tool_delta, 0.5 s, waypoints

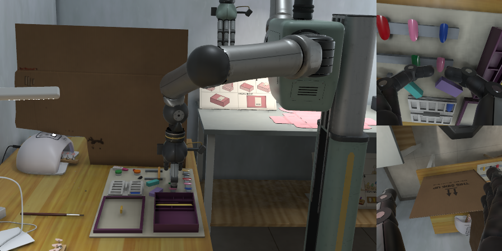R 143 132 1674, 0 100 0, -2 0 -100, 126, tips 0 -75 145, 23 74 147, 0 74 147, -23 74 147. L -28 536 1255, -1 100 4, 5 4 -100, 13, tips 0 16 129, 23 -102 129, 0 -14 131, -23 -102 129. Base. Camera 565, 1 27 96, 100 -3 0

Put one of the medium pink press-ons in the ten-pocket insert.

R500500500 L500501517500500499500t500500500i500500500m500501500r500500500 B500500500
